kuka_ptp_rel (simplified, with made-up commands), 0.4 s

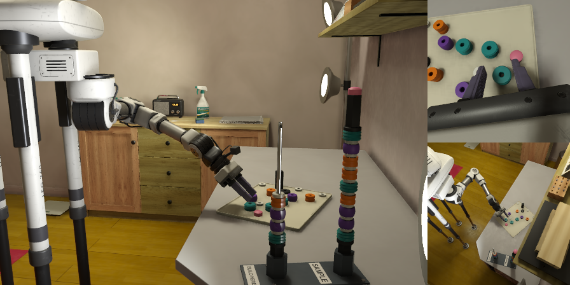R joints -89 85 111 131 139 36 -42, 704 77 59, 69 -27 -67, -36 -93 0, 46. Torso joints 672. Base. Camera 583 -1172 499, 0 98 -21, 100 -1 -1

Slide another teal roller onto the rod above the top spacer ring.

PTP_REL {A1 0.19, A2 -0.96, A3 1.58, A4 -0.83, A5 2.12, A6 -0.67, A7 -0.57}
